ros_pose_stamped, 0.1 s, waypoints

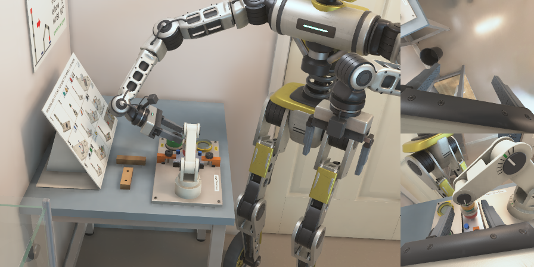R 339 -298 117, -50 76 -43, 83 55 1, 58. L 528 235 353, 0 0 -100, 0 100 0, 110. Base. Camera 1469 452 936, -74 -44 -51, -55 83 8
right_pose: {position: {x: 0.3394, y: -0.2984, z: 0.1170}, orientation: {x: -0.398, y: -0.745, z: -0.256, w: 0.471}}
right_gripper: {position: 0.0576}
left_pose: {position: {x: 0.5283, y: 0.2349, z: 0.3531}, orientation: {x: 0.000, y: -1.000, z: 0.000, w: 0.000}}
left_gripper: {position: 0.1100}
base: {forward: 0.0000, left: 0.0000, turn_left: 0.000}

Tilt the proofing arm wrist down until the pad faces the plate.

right_pose: {position: {x: 0.3504, y: -0.3151, z: 0.1570}, orientation: {x: -0.398, y: -0.744, z: -0.255, w: 0.472}}
right_gripper: {position: 0.0676}
left_pose: {position: {x: 0.5284, y: 0.2345, z: 0.3525}, orientation: {x: 0.000, y: -1.000, z: 0.000, w: 0.000}}
